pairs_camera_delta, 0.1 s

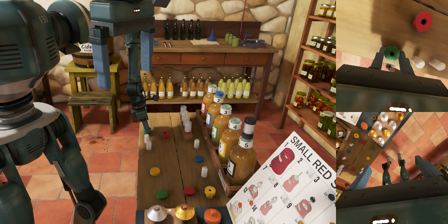R -74 -73 464, -3 89 45, -51 38 -77, 110. L -101 79 1222, 23 85 48, 17 45 -88, 36. Base. Camera 655, 3 -89 -45

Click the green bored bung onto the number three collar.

L: position x=+1 y=-2 z=-1 grip=-10 | base forward=+0 left=+0 turn_left=+0.0
